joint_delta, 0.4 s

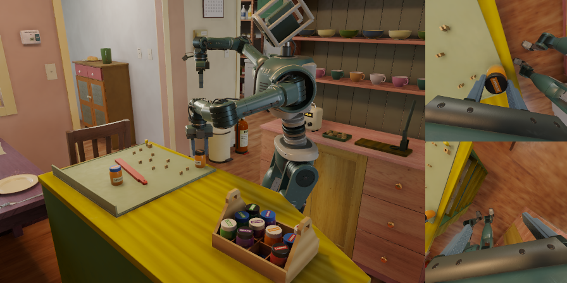R joints 138 62 -123 109 -67 94 -138, 399 -310 302, 0 0 -100, 0 -100 0, 110. L joints 81 34 -95 109 80 -83 -3, 405 103 77, 0 0 -100, -98 -19 0, 43. Torso joints 474. Base. Camera 366 1465 624, -1 -94 -34, -100 2 -1

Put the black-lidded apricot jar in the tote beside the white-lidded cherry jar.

L508502506505510492500489 B500500500
